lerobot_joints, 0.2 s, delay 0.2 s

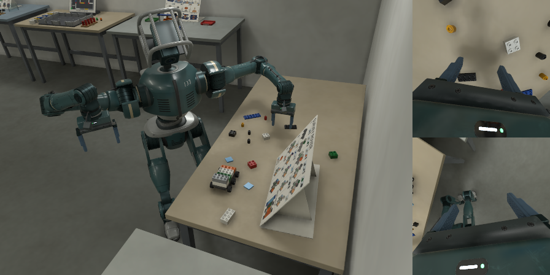R joints 139 69 -109 104 -66 112 -143, 369 -361 306, 0 0 -100, 0 -100 0, 110. L joints 102 113 -103 121 85 -91 -36, 249 498 68, 0 -1 -100, -70 -72 1, 78. Torso joints 305. Base. Camera 1444 -289 996, -78 25 -58, 35 93 -7
{"right_j1.pos": 139.4, "right_j2.pos": 69.1, "right_j3.pos": -109.2, "right_j4.pos": 104.3, "right_j5.pos": -66.1, "right_j6.pos": 112.0, "right_j7.pos": -143.1, "right_grip.pos": 100, "left_j1.pos": 102.3, "left_j2.pos": 113.2, "left_j3.pos": -103.3, "left_j4.pos": 120.7, "left_j5.pos": 85.3, "left_j6.pos": -90.6, "left_j7.pos": -36.0, "left_grip.pos": 71, "t1.pos": 305.5, "forward.pos": 0.0, "left.pos": 0.0, "turn_left.pos": 0.0}

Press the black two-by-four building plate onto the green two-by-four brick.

{"right_j1.pos": 139.5, "right_j2.pos": 68.9, "right_j3.pos": -109.2, "right_j4.pos": 104.0, "right_j5.pos": -66.0, "right_j6.pos": 112.1, "right_j7.pos": -143.1, "right_grip.pos": 100, "left_j1.pos": 101.5, "left_j2.pos": 119.6, "left_j3.pos": -104.2, "left_j4.pos": 110.3, "left_j5.pos": 83.1, "left_j6.pos": -88.3, "left_j7.pos": -37.5, "left_grip.pos": 71, "t1.pos": 304.0, "forward.pos": 0.0, "left.pos": 0.0, "turn_left.pos": 0.0}
